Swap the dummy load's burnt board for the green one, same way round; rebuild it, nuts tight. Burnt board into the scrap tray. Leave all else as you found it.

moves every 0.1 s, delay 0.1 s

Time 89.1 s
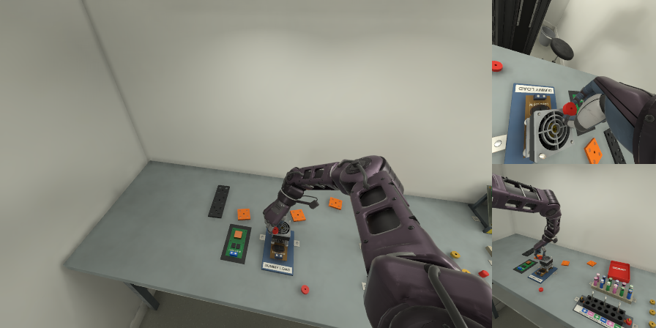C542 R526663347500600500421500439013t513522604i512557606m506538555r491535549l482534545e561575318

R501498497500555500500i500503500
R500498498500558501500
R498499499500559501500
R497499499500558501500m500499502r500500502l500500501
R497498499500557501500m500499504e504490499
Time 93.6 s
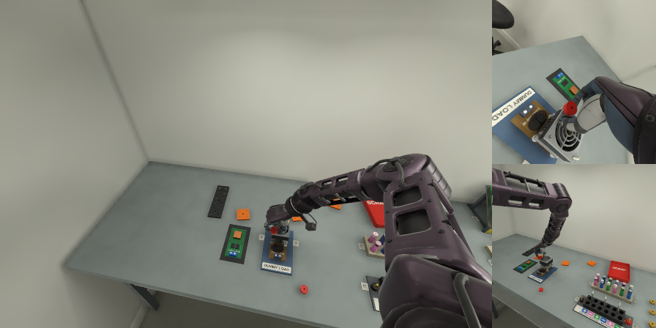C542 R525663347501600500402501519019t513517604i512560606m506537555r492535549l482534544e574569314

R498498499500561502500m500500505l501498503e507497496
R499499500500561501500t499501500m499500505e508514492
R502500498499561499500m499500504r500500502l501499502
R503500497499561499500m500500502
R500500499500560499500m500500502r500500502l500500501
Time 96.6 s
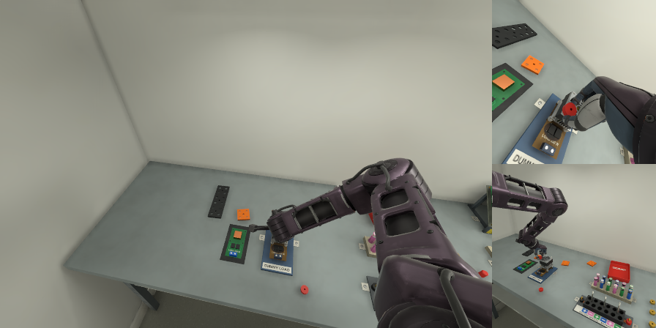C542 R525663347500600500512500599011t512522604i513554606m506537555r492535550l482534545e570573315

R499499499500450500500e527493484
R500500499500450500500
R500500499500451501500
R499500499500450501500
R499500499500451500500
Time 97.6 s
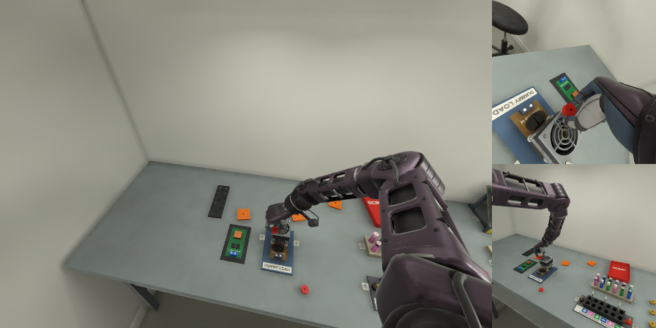C542 R525662347500600501401500485011t512522604i513554606m506537555r492535550l482534545e573569315

R500500498500450500500
R500498498499460500500
R500497498499480499500
R500497499
R500496499500500500500
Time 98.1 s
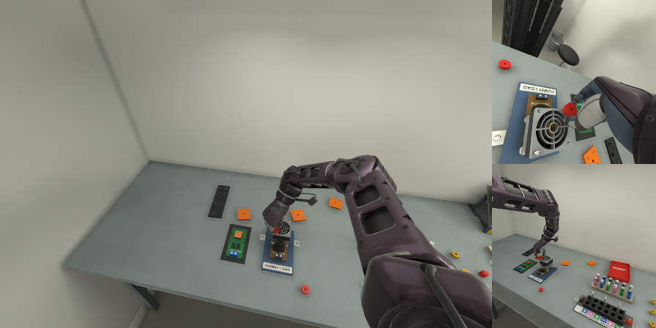C542 R526662347500600500430500428010t511523604i512555606m506537555r492536549l482534545e559575319

hold
R500498499
hold
hold
R500498499501524500500
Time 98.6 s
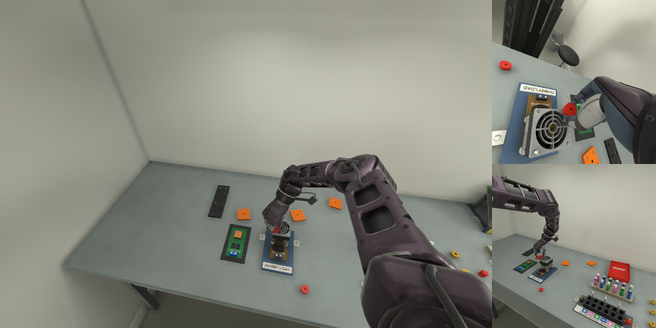C542 R525661347500600500430500428010t511523604i512555606m506537555r492536549l482534545e558575320

R500498499501547500500
R501498498500557500500
R500498499500558501500l500501499
R500498499500559501500t501507499
R500498499500559501500
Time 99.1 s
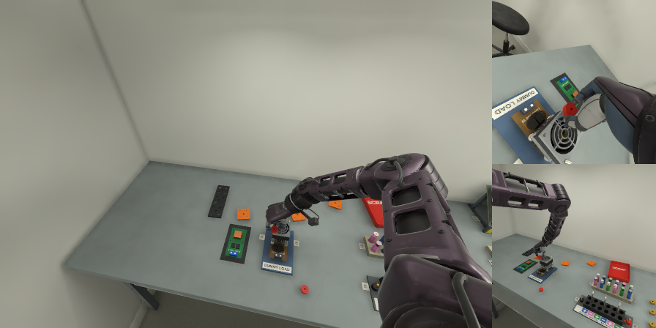C542 R525661347501600500400501504010t512523604i512555606m506537555r492536549l482535544e574569314

R499498498500559501500
R499498499500558501500e501495500
R499499499500558501500e506512494
R501499497499554500500e507524491
R501493497500534499500e508517491
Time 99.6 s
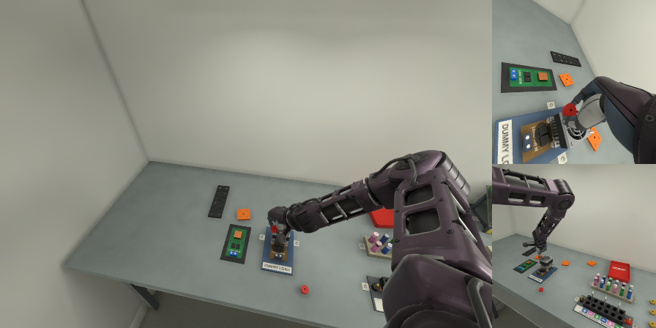C542 R525661347499600500455499589011t512522605i513553605m506537555r492536549l482535544e578566312

R501487497500512499500
R500487492
R500490484
R502495473
R503501464
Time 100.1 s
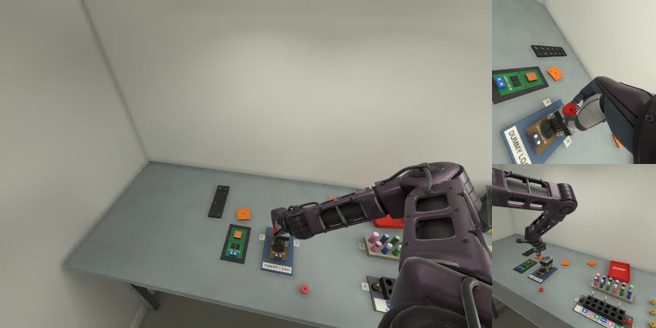C542 R526656342500600500473500596011t512522605i513554605m506537555r492536549l482535544e583569308

R503509461
R503516461
R502525466e496517498
R501531471e491520501
R502535473e491525498
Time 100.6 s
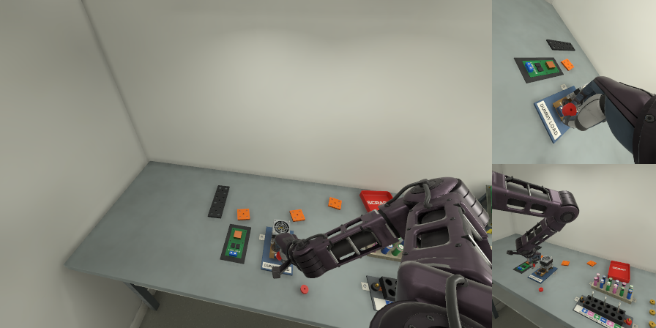C542 R528665323500600500473500596011t512522605i513554605m506537555r492536549l482535544e585575304

R502534474e494528493
R502531476
R501529480
R500524489
R500521495
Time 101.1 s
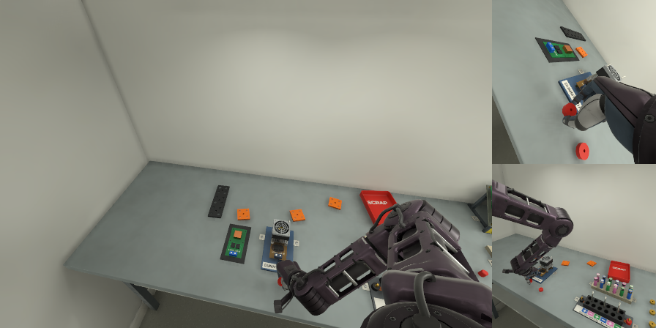C542 R529681311500600500473500596011t512522605i513554605m506537555r492536549l482535544e581588302

R499513498t502509498r500500499
R499506500
hold
Rt501507499i501493499
R499500499t500502500i500498500
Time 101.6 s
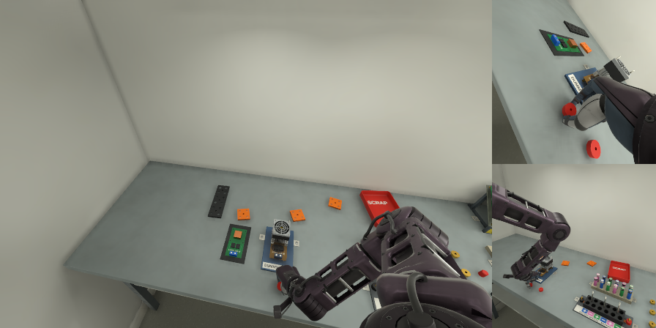C542 R529686311500600500473500596011t512522605i513554606m506537555r492536548l482535544e578592301

Rt500499500i500501500
Rt500497500i500503500
Rt500495499i500505499
Rt500493499i500508499m500500502r500500501l500500502
Rt500496500i500506500r500499505l500498504
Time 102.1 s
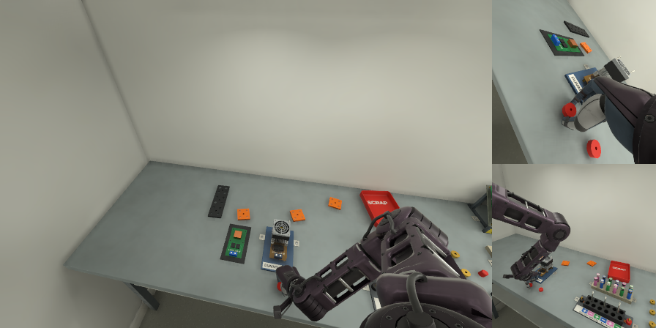C542 R529687311500600500473500596016t512519605i513558606m506537555r492536548l482535544e578592301

Rt500499500m500499506l500499503
Rm500500505
Ri500499500m500500505l500500501
Rr500500502l500500501
hold
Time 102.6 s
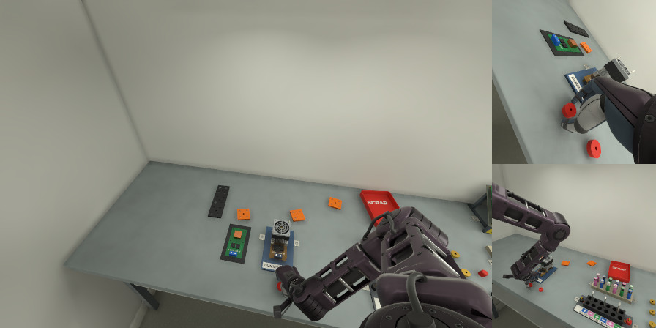C542 R529687311500600500473500596021t512516604i513562606m506537562r492534553l482534547e578592301

Rl500500501
R499498500r500499502l501499502
R499490500
R499481499l500500501
R500478499l500500501e508486502
R500480500
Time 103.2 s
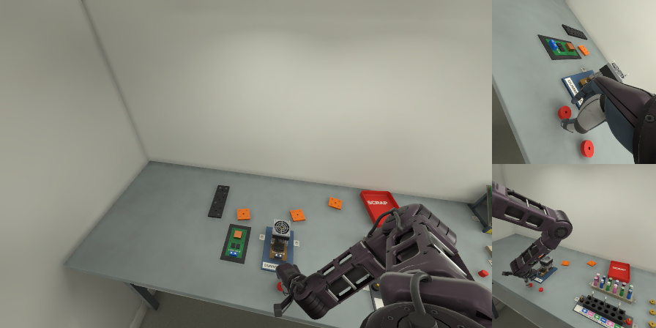C542 R529681310500600500473500596020t512516604i513562606m506537562r492533556l482533549e580590301

R499488500
R499496499
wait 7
Rt500499500i500501500m500500501
Rt500494501i501508501m499501510
Rt500484501i502516501m498510528
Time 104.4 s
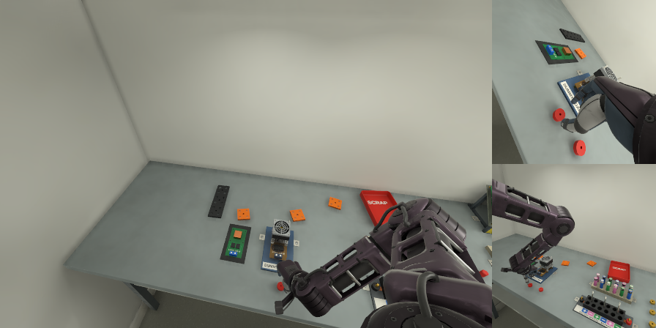C542 R529677311500600500473500596020t512516604i513562606m506537562r492533556l482533550e582586302

Rt500477499i504523499m499533540
Rt501479498i505518498m500550533
Ri506512498m501541517
Rm501525503
Rm501510499
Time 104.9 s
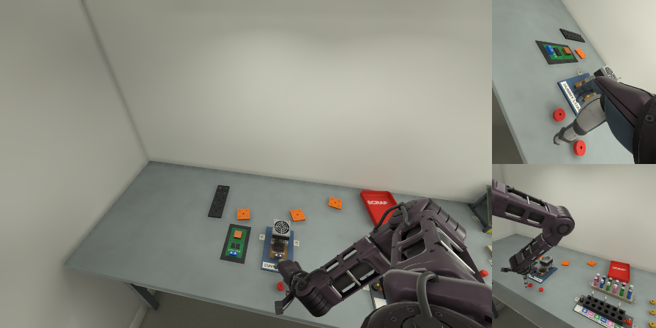C542 R529677311500600500473500596079t513492604i518587605m504579606r492533556l482533550e582586302

Rt500499500
hold
R499498501500501500500t500506501i500495500m500495500
R500490508500503499500t500505501i500495500
R500480518501506497500t500506501i500496500m500495500
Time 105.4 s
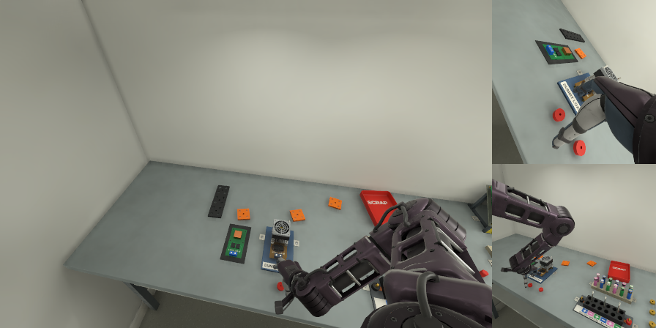C542 R529677311500600500474500597081t513490603i520586605m505588605r492533556l482533550e582586302

R500471529501509495500t500503501i500503499m500499500r500500499
R500466538501512495500t500508502i500502499m500498500r500500498l500500498
R501466543501514494500t500498500i500506498r500500499l501500500e497479511
R501470547500515493500t500504501i500502499m500495500l500500499e492481514
R501479553500516492500t500497499i500503498m500500501r500500501l500500501e483488517
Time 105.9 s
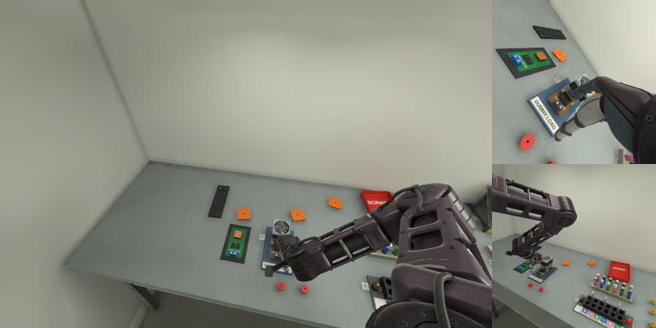C542 R530662327508600501492500600070t513498606i520580607m505583605r492533555l482533549e583577305

R501492552500516492500t500502500i500504499m500498500e477496518
R500510543500514494500t500507501i500501500m500496500r500501498l500500499
R500525529500510496500t500499500i500505499m500500499r500501500l500500501
R501531513t500505500i500501499m500498500r500500499l500500499
R500527503t500495498i501503498m500504500r500500501l500500501
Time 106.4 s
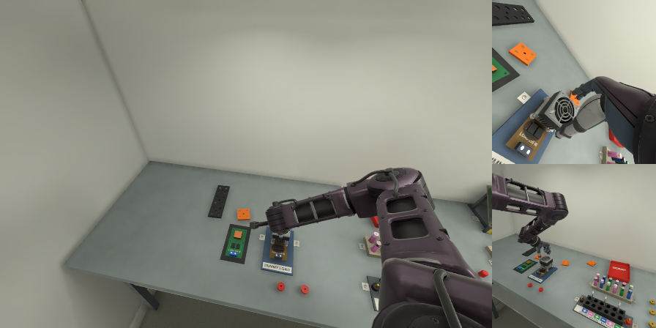C542 R531662351519598496517500598066t513501606i519582607m505578605r492534554l482533549e571578313

R500517499
R499507498
R499502498i500503499
Ri500502499
R500500499i500503498
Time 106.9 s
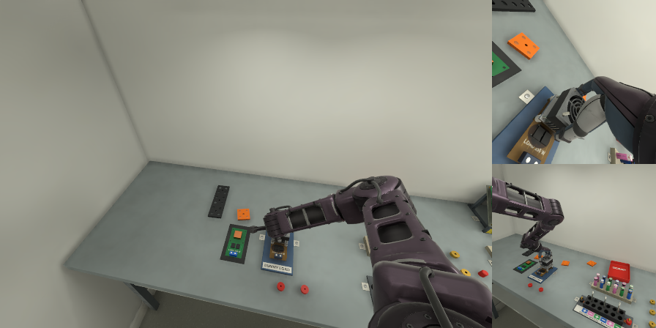C542 R531670352519598497518500598073t513497604i520581607m505582605r492534555l482533550e568582313

Rt500507500i500507498m500495500
Ri500507498
Rt500507500m500495500
Rt500507500m500495500
Rt500507500m500495500
Rt499502500m500495500
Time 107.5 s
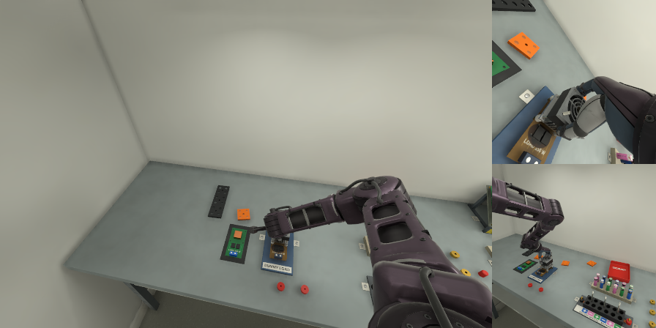C542 R531671352519598497518500598066t513504604i520588605m505577605r492534555l482533550e568583313

Rt500502500i500499500m500499500
Rt500508500i500496501m500497500l500500499
Rt500515500i500494502m500494500r500500497l501500498
Rt501518499i500495501m500493499
Rm500492499l501500498
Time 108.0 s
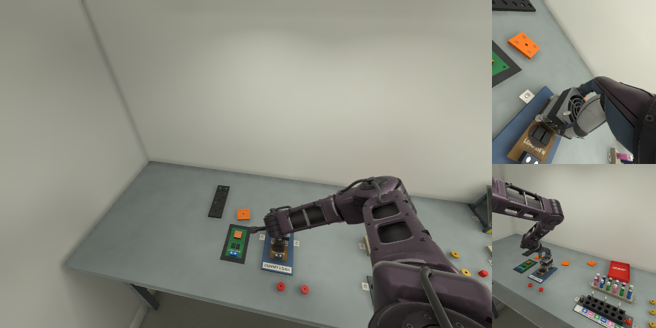C542 R531671352519598497518500598060t513506604i519582606m505575605r492534555l482533549e568583313

Rr500500498l500500498
Rt500515499i500499501m500491499r499500498l500500498
Rr499500498l500500498
Rr500500498l500500498
R499497500
